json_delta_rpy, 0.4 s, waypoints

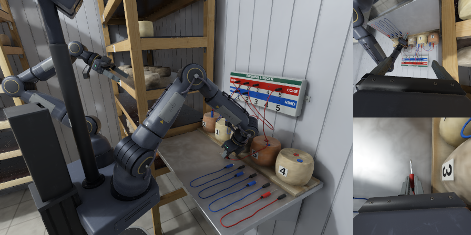R 490 -322 902, 13 49 -86, 97 -24 0, 12. L 231 103 1292, 52 -63 -58, 77 64 0, 110. Base. Camera -213 -681 1404, 67 65 -36, 68 -73 -5

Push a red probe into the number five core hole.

{"right": {"position": {"x": -10.1, "y": -15.1, "z": 97.2}, "rotation": {"roll": -19.5, "pitch": -14.7, "yaw": 15.9}, "grip": 0.00}, "left": {"position": {"x": -0.3, "y": 0.3, "z": 0.1}}, "base": {"forward": -0.2, "left": 0.1, "turn_left": 0.0}}
